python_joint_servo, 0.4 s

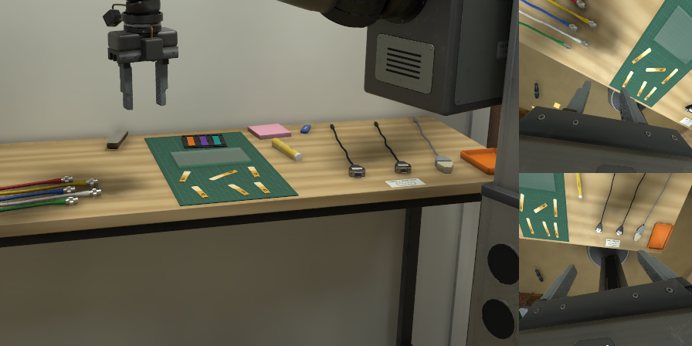R joints 121 5 -81 131 -77 30 -139, 314 -35 306, 0 0 -100, 0 -100 0, 110. L joints 119 53 -123 116 -74 11 146, 457 387 179, 0 1 -100, -5 -100 0, 52. Torso joints 711. Base. Camera -847 1077 555, 77 -55 -33, -58 -81 1
right.servo_j([2.105, 0.095, -1.420, 2.283, -1.342, 0.522, -2.421])
right.gripper.move(0.110)
left.servo_j([2.074, 0.930, -2.152, 2.024, -1.300, 0.191, 2.552])
left.gripper.move(0.052)
torso.move(0.711)
base.move(0.000, 0.000, 0.000)

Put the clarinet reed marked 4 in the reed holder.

right.servo_j([2.107, 0.096, -1.418, 2.280, -1.343, 0.527, -2.425])
left.servo_j([1.861, 0.837, -2.175, 2.162, -1.143, -0.040, 2.652])
left.gripper.move(0.029)
torso.move(0.710)
